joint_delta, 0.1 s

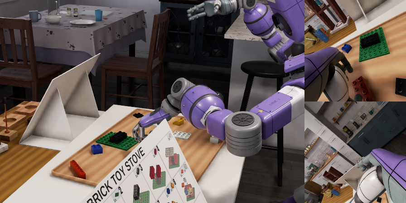R joints 76 71 3 116 -83 62 -91, 496 -248 417, 28 94 -20, 94 -31 -12, 96, tips 15 -12 123, 21 106 124, 4 106 125, -13 107 122. L joints 94 59 -63 115 44 -80 63, 557 245 46, 0 0 -100, -98 -18 0, 34, tips 15 -13 110, 15 -80 111, 6 -44 74, -10 -40 66. Torso joints 324. Base. Camera 190 1570 680, 25 -91 -33, -96 -28 3

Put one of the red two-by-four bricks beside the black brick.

R500500499500500500500500 L485510498511493498521499t500500500i500500500m500500500r500500500 B500500500
